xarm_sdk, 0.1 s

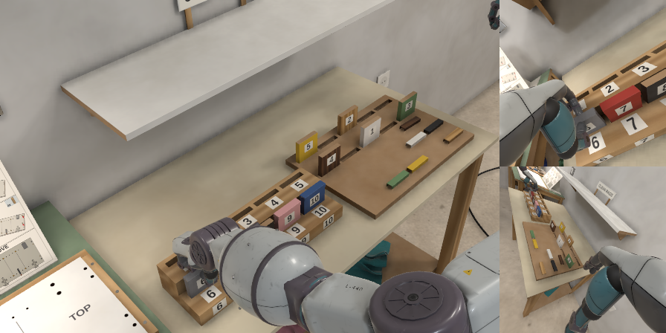R 505 -533 1081, 1 0 -100, 83 55 1, 119, tips 21 -14 152, 30 130 154, 6 130 155. L 754 591 844, 3 0 -100, -100 8 -3, 3, tips 24 -41 130, 28 -73 133, 9 -55 79. Base. Camera 99 1066 1824, 53 -55 -64, -75 -65 -7
right.set_servo_cartesian([505.0, -532.5, 1080.6, 179.6, 0.0, 123.4])
right.set_gripper_position(850)
right.move_thumb(21.3, -13.6, 151.9)
right.move_index(29.9, 129.6, 153.6)
right.move_middle(5.8, 130.3, 154.5)
left.set_servo_cartesian([754.0, 590.7, 843.6, -178.1, 0.0, -94.5])
left.set_gripper_position(22)
left.move_thumb(24.3, -40.9, 130.4)
left.move_index(27.6, -73.3, 133.2)
left.move_middle(8.8, -55.5, 79.0)
base.move(0.0, 0.0, 0.0)

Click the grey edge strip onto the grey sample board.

right.set_servo_cartesian([507.6, -530.9, 1080.7, 179.7, 0.0, 123.4])
right.move_thumb(21.2, -13.5, 151.9)
right.move_index(30.0, 129.5, 153.6)
left.set_servo_cartesian([753.1, 592.0, 833.5, -178.8, 0.1, -94.6])
left.set_gripper_position(0)
left.move_thumb(27.6, -62.8, 122.0)
left.move_index(31.6, -51.4, 122.7)
left.move_middle(8.7, -55.5, 78.9)
